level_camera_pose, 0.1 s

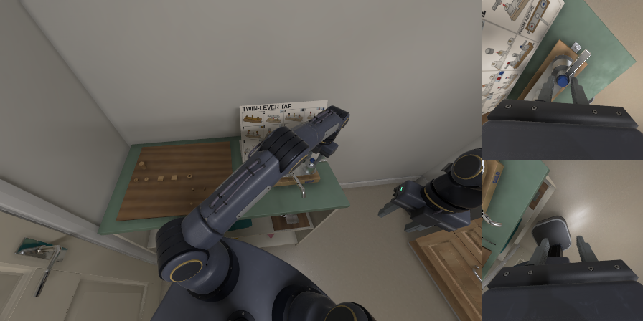R 410 453 157, -1 100 0, 78 0 -62, 53. L 320 595 478, 0 100 0, 64 0 -77, 31. Base. Head 25 52. Camera 1583, 0 78 62, 100 0 0
R602613289499600500578500438053 L580649370500600500564500423031 B500500500 E500500

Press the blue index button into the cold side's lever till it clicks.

L580648370
